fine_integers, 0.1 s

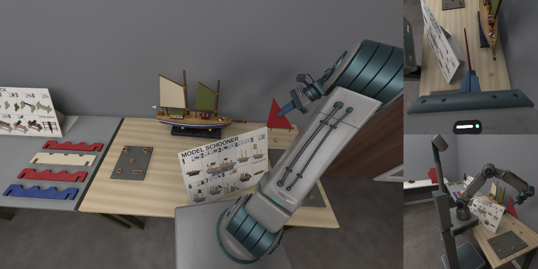R 464 -271 318, 12 56 -82, 98 -21 0, 1. Base. Head -7 51. Camera -1 140 801, 62 -8 -78, -13 -99 0
46420,-27055,31828,-20846,-16890,-6552,80,0,0,0,-1294,8892

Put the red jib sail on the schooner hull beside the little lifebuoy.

50864,-23907,31819,-20936,-16815,-6573,0,7,-1,-3,-1294,8872
